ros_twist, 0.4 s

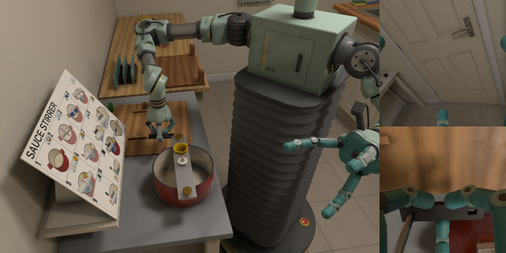R 390 -322 76, 0 0 -100, -22 98 0, 23, tips 0 -20 130, 13 3 130, -22 12 131. L 518 286 394, 94 -34 -7, -33 -94 7, 142, tips 0 82 147, 71 -41 147, -71 -41 147. Base. Camera 926 350 788, -57 -54 -62, -67 74 -3

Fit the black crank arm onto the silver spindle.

right_twist: {linear: {x: 0.003, y: 0.018, z: 0.103}, angular: {x: 0.00, y: 0.00, z: 0.11}}
right_gripper: {position: 0.008}
right_thumb: {thumb_x: 0.000, thumb_y: 0.000, thumb_z: 0.000}
right_index: {index_x: 0.000, index_y: 0.000, index_z: 0.000}
right_middle: {middle_x: 0.000, middle_y: 0.000, middle_z: 0.000}
left_twist: {linear: {x: 0.000, y: 0.000, z: 0.000}, angular: {x: 0.00, y: 0.00, z: 0.00}}
left_gripper: {position: 0.142}
left_thumb: {thumb_x: 0.000, thumb_y: 0.000, thumb_z: 0.000}
left_index: {index_x: 0.000, index_y: 0.000, index_z: 0.000}
left_middle: {middle_x: 0.000, middle_y: 0.000, middle_z: 0.000}
cmd_vel: {linear: {x: 0.000, y: 0.000}, angular: {z: 0.000}}
